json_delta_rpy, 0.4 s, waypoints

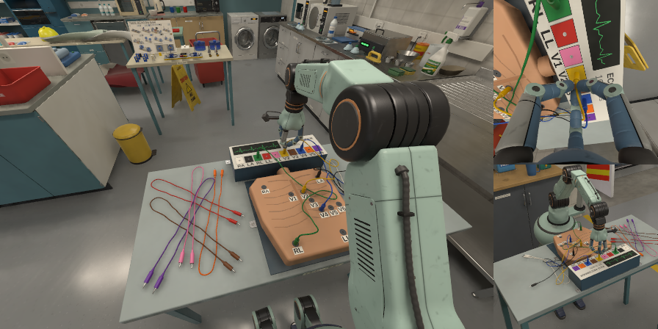R 563 -82 131, -1 0 -100, 71 -71 -1, 5, tips 0 -12 143, 9 5 143, -8 5 142. Base. Head -13 46. Camera 57 192 587, 68 -16 -72, -22 -97 0

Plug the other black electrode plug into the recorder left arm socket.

{"arm": {"position": {"x": -3.9, "y": -12.6, "z": 34.9}, "rotation": {"roll": -0.1, "pitch": -0.4, "yaw": 0.0}, "grip": 0.14, "thumb": {"thumb_x": 0.0, "thumb_y": -5.7, "thumb_z": 3.8}, "index": {"index_x": 6.9, "index_y": 4.1, "index_z": 3.2}, "middle": {"middle_x": -7.9, "middle_y": 4.3, "middle_z": 5.0}}, "base": {"forward": -0.1, "left": 0.0, "turn_left": 0.0}, "head": {"pan": 0.1, "tilt": 0.0}}
